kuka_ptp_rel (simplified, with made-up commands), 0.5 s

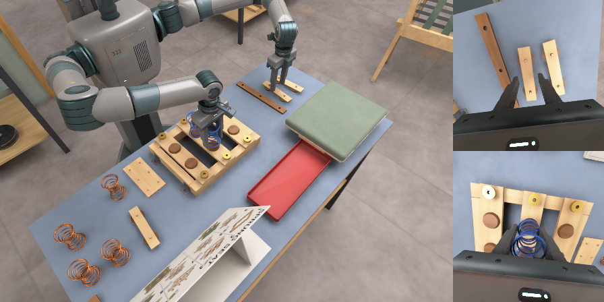R joints 111 14 -105 93 -70 79 75, 591 1 955, 0 -1 -100, 0 -100 1, 58. L joints 104 68 -102 107 95 -90 -146, 546 440 910, 0 0 -100, 8 100 0, 50. Torso joints 611. Base. Camera 1087 -396 1771, -42 39 -82, 70 71 -2

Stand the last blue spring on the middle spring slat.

R: PTP_REL {A1 -0.43, A2 0.29, A3 -0.31, A4 0.35, A5 -0.49, A6 -0.42, A7 0.03}
R: GRIP(46.6)
